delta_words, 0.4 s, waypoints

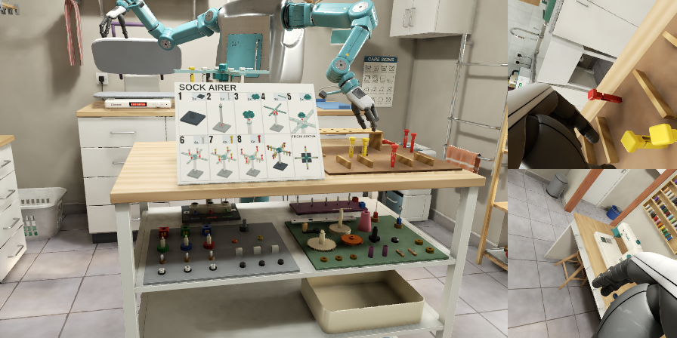R -658 -104 1928, 0 100 0, -59 0 -81, 96, tips 15 -12 123, 21 106 124, 4 106 125. L 396 207 1303, 38 91 18, -43 0 90, 18, tips 15 -24 124, 15 -70 125, 6 -43 74. Base. Camera 1208, 1 27 96, 100 -2 0

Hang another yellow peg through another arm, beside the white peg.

R right 0 L left 12 down 23 near 10 ccw 1 open 1t500500500i500500500m500500500
